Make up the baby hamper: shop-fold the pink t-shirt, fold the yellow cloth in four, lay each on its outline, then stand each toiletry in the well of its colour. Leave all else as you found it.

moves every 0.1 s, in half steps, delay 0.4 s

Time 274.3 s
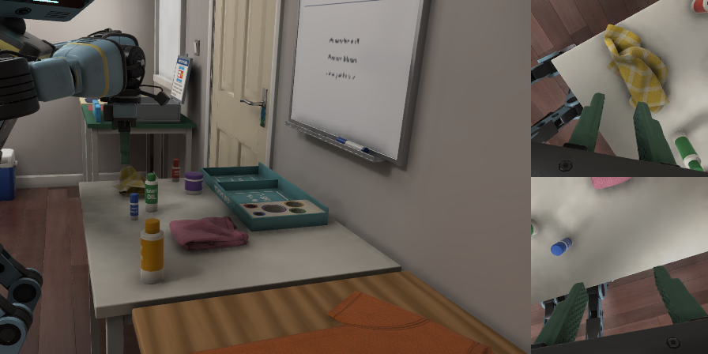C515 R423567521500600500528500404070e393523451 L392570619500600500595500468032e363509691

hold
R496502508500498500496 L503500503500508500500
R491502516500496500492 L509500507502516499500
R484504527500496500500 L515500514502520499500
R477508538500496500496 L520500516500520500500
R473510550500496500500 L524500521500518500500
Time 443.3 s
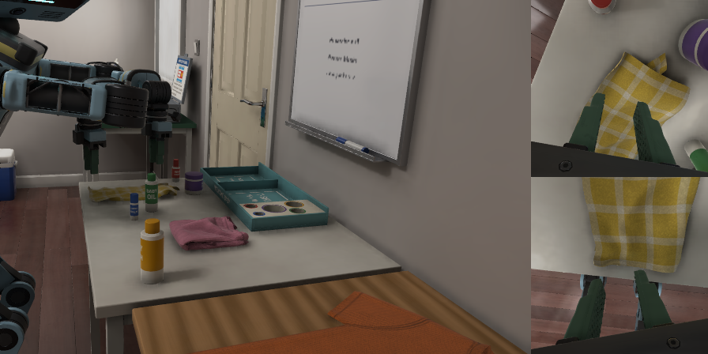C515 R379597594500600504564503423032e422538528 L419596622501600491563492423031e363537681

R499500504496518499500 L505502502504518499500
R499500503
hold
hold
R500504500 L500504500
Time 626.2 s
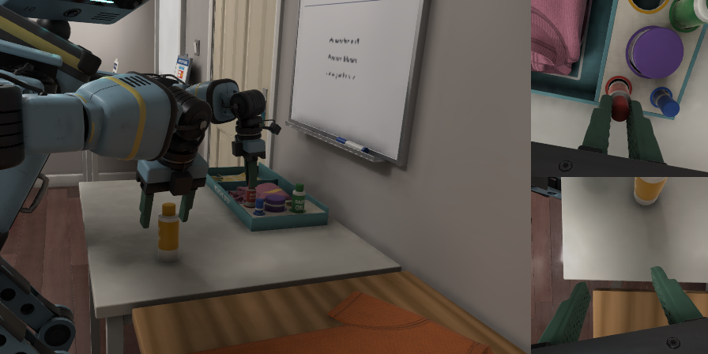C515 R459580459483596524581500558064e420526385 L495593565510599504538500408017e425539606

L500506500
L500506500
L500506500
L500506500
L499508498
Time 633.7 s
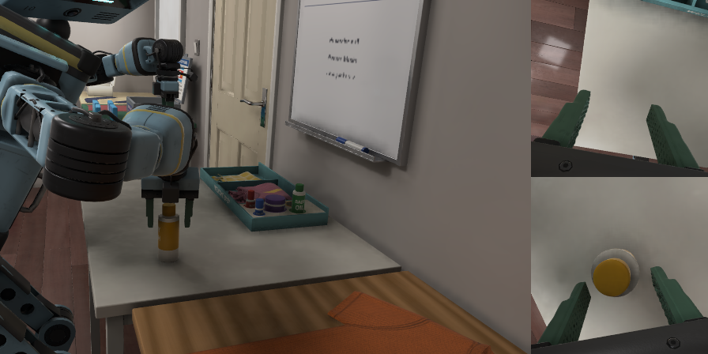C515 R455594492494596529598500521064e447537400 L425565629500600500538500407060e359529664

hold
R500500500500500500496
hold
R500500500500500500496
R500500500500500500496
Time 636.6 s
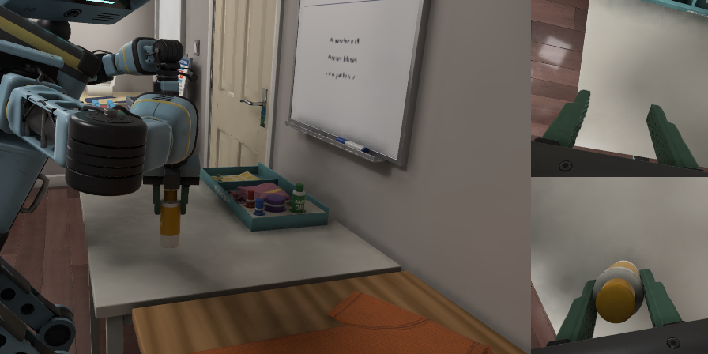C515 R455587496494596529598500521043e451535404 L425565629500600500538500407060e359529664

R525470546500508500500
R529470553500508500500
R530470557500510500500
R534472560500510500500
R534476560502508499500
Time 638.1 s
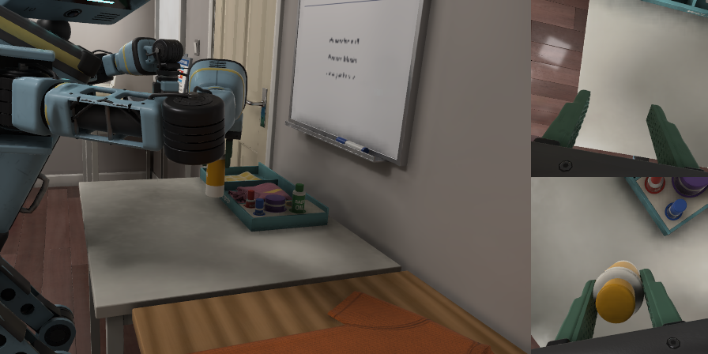C515 R476569532500596529600500499043e474532440 L425565629500600500538500407060e359529664

R535498551502510499500
R537498551502510499500
R538498548500510500500
R541498545500510500500e501488551
R543498544500510500500
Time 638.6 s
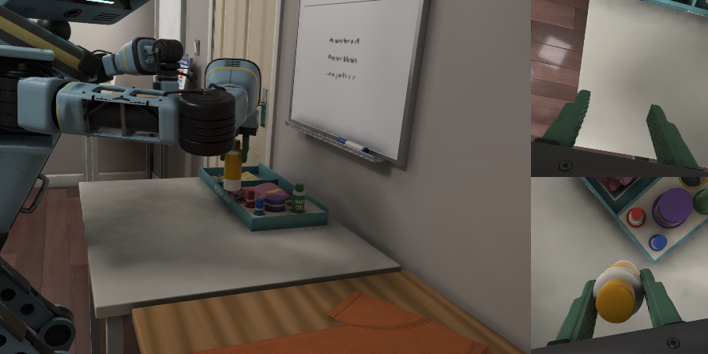C515 R485569544503596529600500491043e477531455 L425565629500600500538500407060e359529664

R544498540502510499500
R543500538502510499500
R549500536499510498500
R553500537499508498500
R557500537500508500500
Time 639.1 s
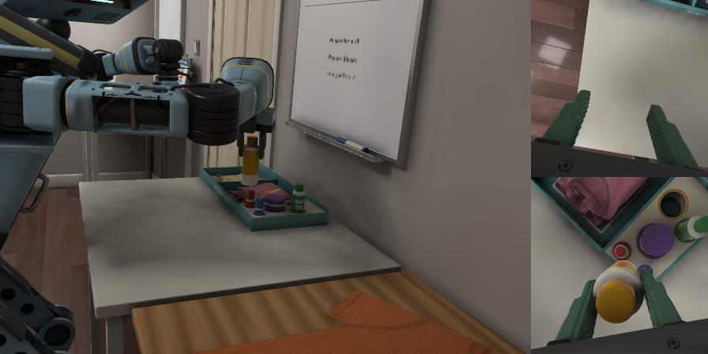C515 R496569558505596529598501481043e478530468 L425565629500600500538500407060e359528664

R559502537502508499500
R556502533501510497500
R553504530499510498500
R545504525500508500500
R534506518500508500500
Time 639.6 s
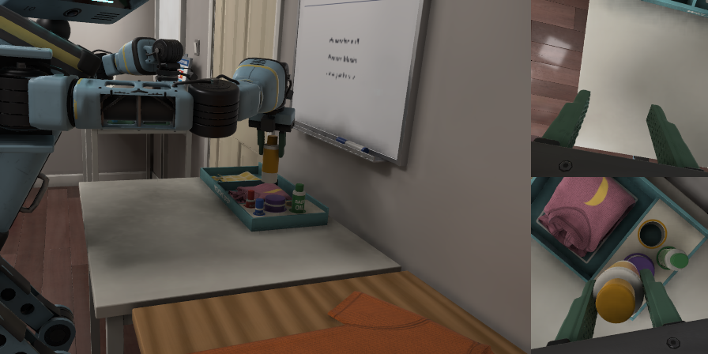C515 R510569568507596528596501473043e476529483 L425565629500600500538500407060e359528664

R525506510
R517510507
R513514502502502499500
R510518499
R509520497500502500500
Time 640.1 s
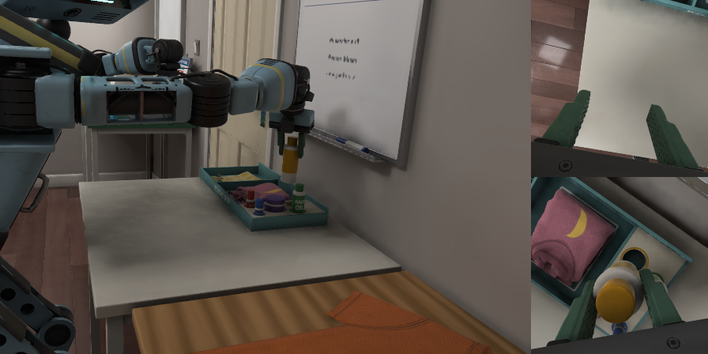C515 R523570575510596527594501465043e470527500 L425565629500600500538500407060e359528664

R506522500
R504524501
R502526499
R500528500
R500528500
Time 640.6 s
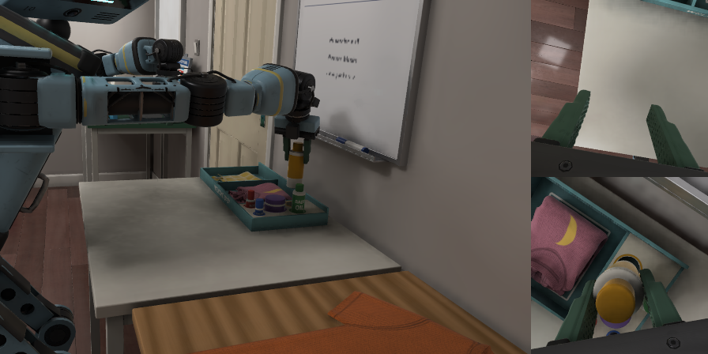C515 R526574576510596528593501463043e468528505 L425565629500600500538500407060e359528664

R500522500
R500514500
R500508500
hold
hold
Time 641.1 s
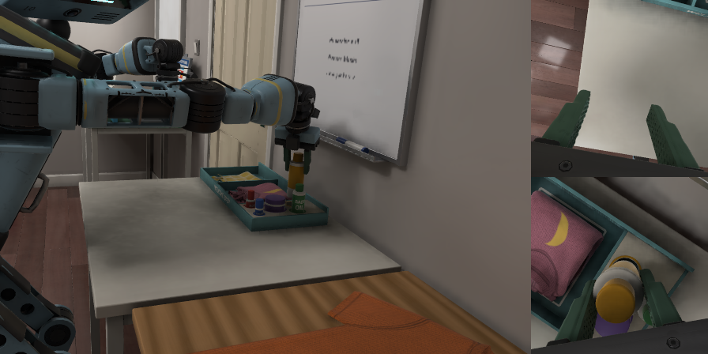C515 R527582576510596527593500463043e467532506 L425565629500600500538500407060e359528664

hold
R498500501
R497502499499502498500
R499506498
R501506497
R502506499
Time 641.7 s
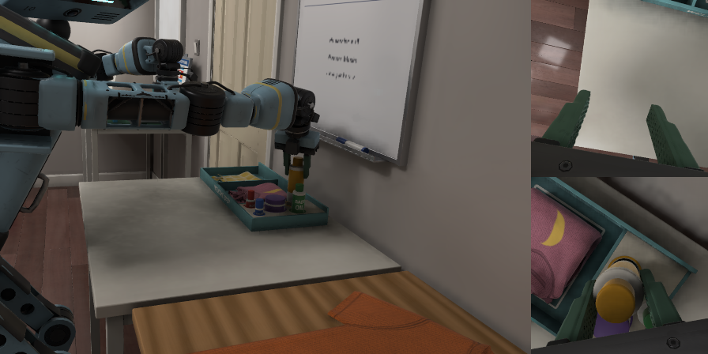C515 R527584576510596527593500463043e467533506 L425565629500600500538500407060e359528664

R500506500
R498506501
R500506500
R501506497
R500506500
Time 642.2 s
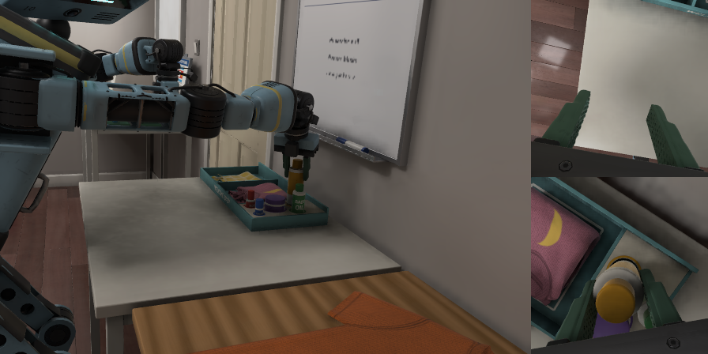C515 R527586576511596527593500462043e467534505 L425565629500600500538500407060e359528664

R500506500
R498506501
R500506500
R500506500
R500506500
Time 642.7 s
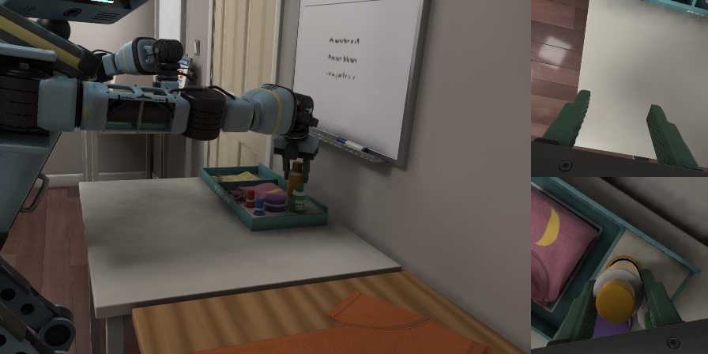C515 R527588576511596527593500463043e467535505 L425565629500600500538500407060e359528664

R500506500
R500506500
R498506501
R500506500
R500506500
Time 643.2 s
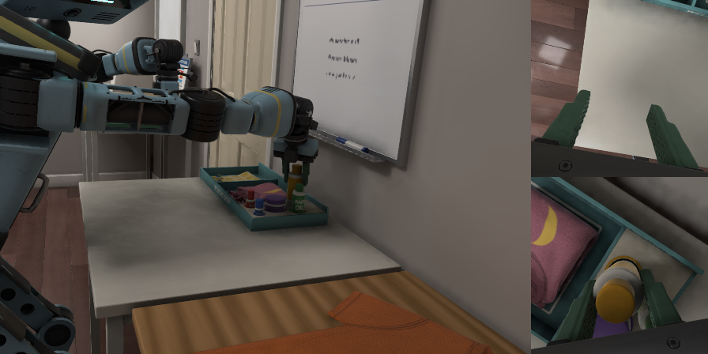C515 R527589576511596527593499463043e467536505 L425565629500600500538500407060e359528664

R500506500
R500506500
R500506500
R500506500
R500506500
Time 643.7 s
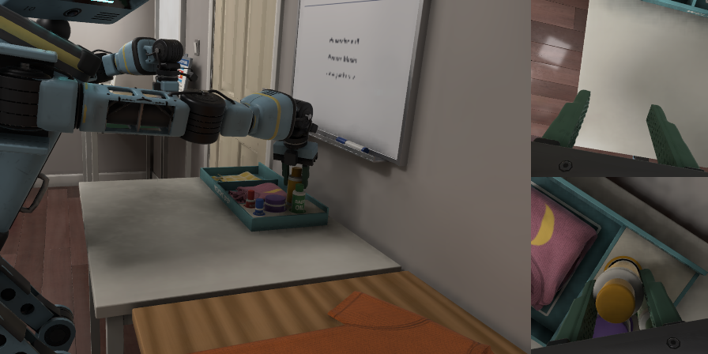C515 R527591576511596527593500463043e467537505 L425565629500600500538500407060e359528664

R500506500
R498506501
R500506500
R500506500
R500500500
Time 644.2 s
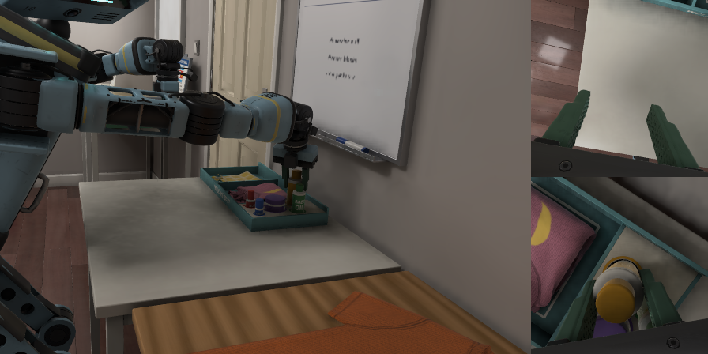C515 R527593576511596527593500462043e467538506 L425565629500600500538500407060e359528664

hold
hold
hold
hold
hold
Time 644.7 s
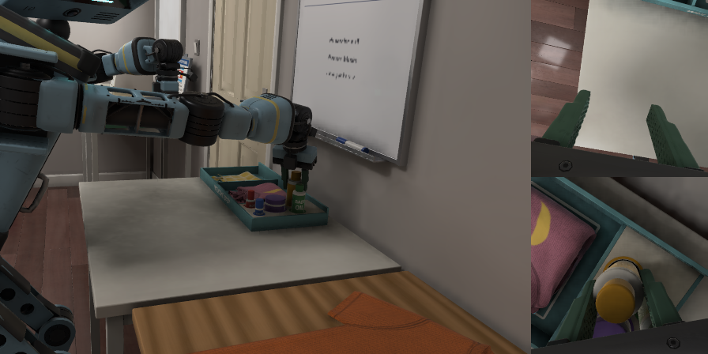C515 R527594576512596527593499463043e466539506 L425565629500600500538500407060e359528664

R500500500500500500518
hold
hold
hold
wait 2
R500492500
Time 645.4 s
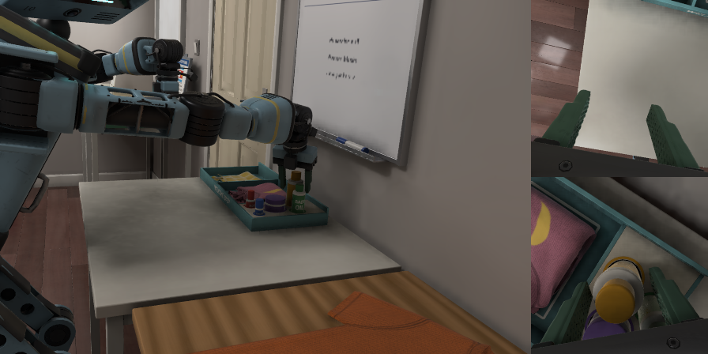C515 R527594576511596527593499463061e466539506 L425565629500600500538500407060e359528664

R499484498
R501474497
R501466497
R499458498
R499456496
R498456494
R497452492
R496452489
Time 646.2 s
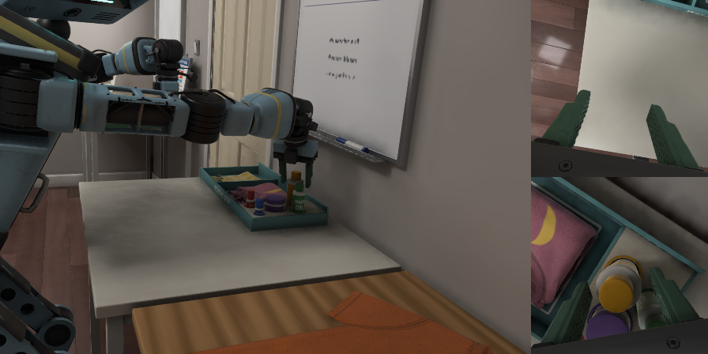C515 R527590575511596527593499463061e467537504 L425565629500600500538500407060e359528664

R495458485
R489466481499506503500
R484474474495510504500
R480480467495512504500
R473482459495512504500e520490442
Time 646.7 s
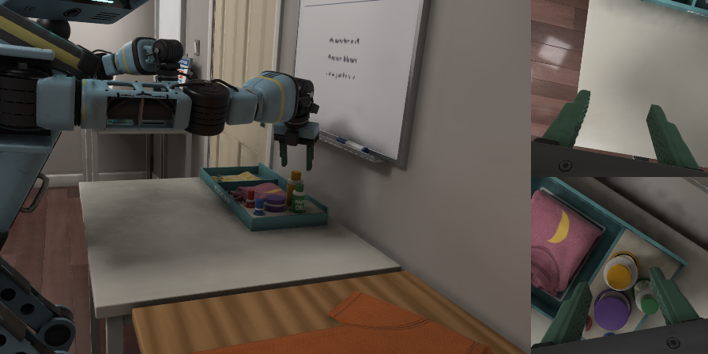C515 R526577574512596527593499462061e470532500 L425565629500600500538500407060e359528664

R466484450495512504500e520496436
R462484445495512504500e517498435
R461488444495512504500
R461490444493512505500
R461492444493512505500
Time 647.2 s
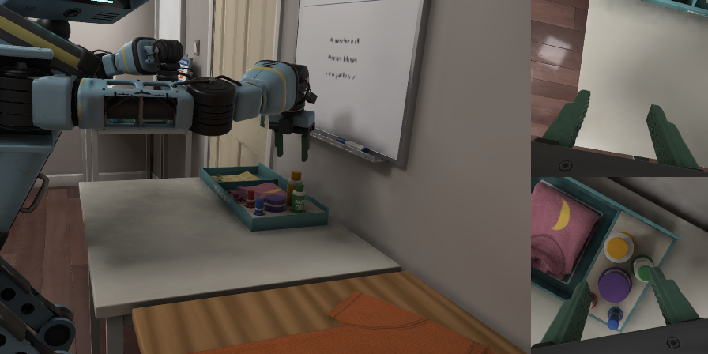C515 R522570567512596524590500456061e474529489 L425565629500600500538500407060e359529664

R461494444495512504500
R461496444495514504500
R461496444494514506500
R459498438494514506500e499498448
R458498434494514506500e496496440
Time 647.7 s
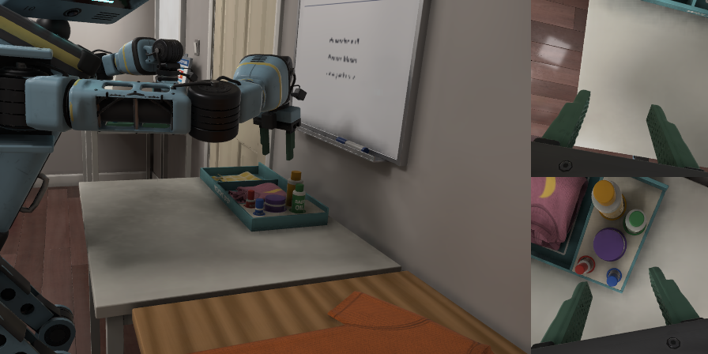C515 R511566551511598517583500444061e478529472 L425565629500600500538500407060e359528664

R457498430494514506500e494500439
R454498429494514506500e491500437
R455498431496514506500
R457498432494514506500
R461498435494516506500
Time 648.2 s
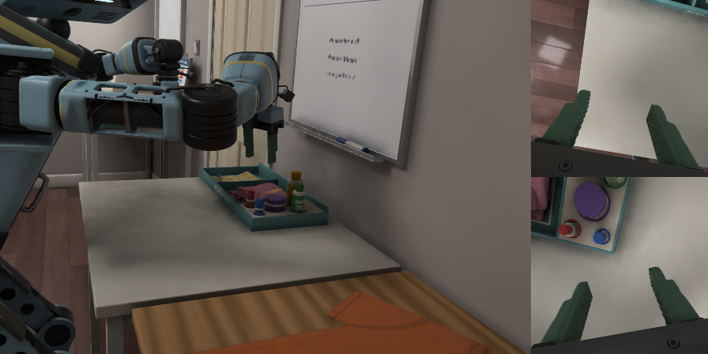C515 R500565535509599511575500434061e477530456 L425565629500600500538500407060e358528664

R463498441494516506500
R468498450494514508500
R473498459494514506500
R481500471494514506500
R487500481496512506500
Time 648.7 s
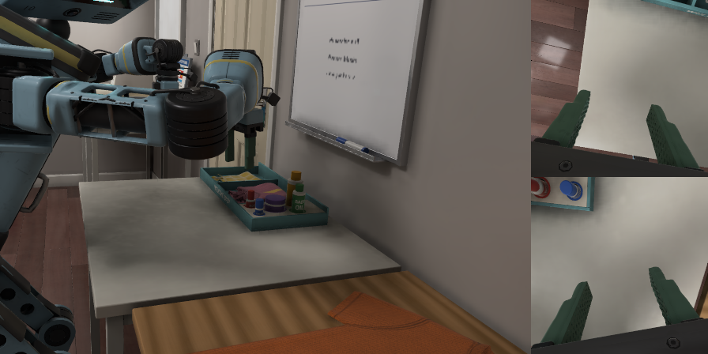C515 R488565517506600506565500424061e474530440 L425565629500600500538500407060e359528664

R495500491497508503500
hold
R500500500
hold
hold
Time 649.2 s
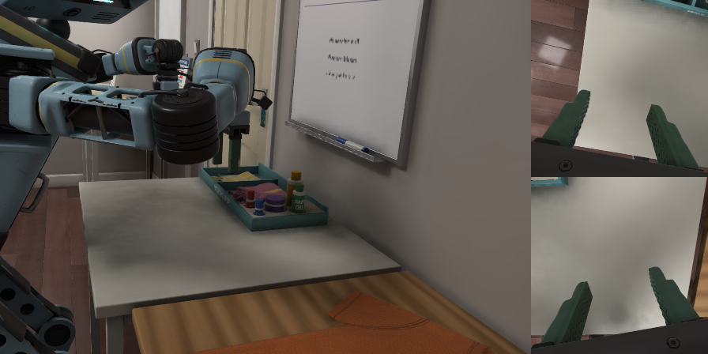C515 R482565507500600501555500416061e472530433 L425565629500600500538500407060e359528664

hold
hold
hold
hold
hold
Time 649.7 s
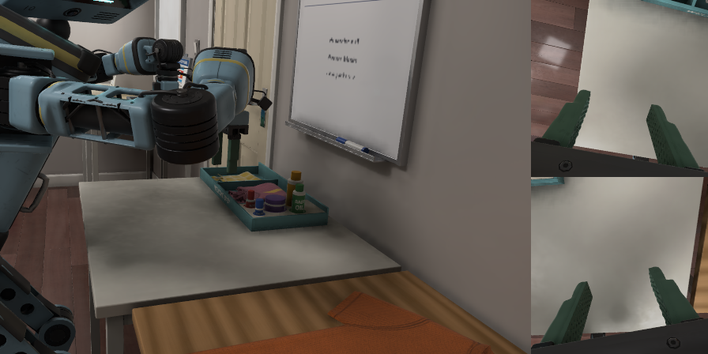C515 R481565506500600500554500416061e472530433 L425565629500600500538500407060e359528664

hold
hold
hold
hold
hold
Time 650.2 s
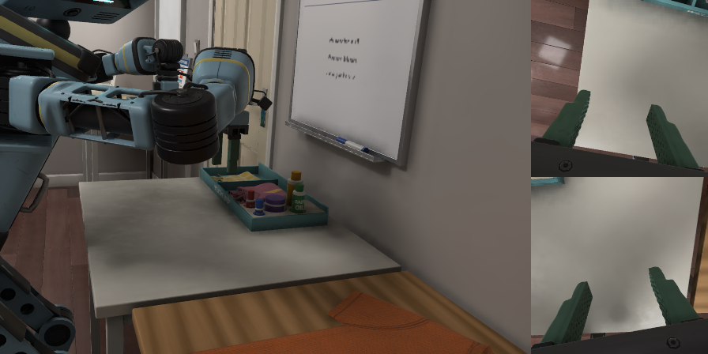C515 R481565507500600500554500416061e472530433 L425565629500600500538500407060e359528664

done
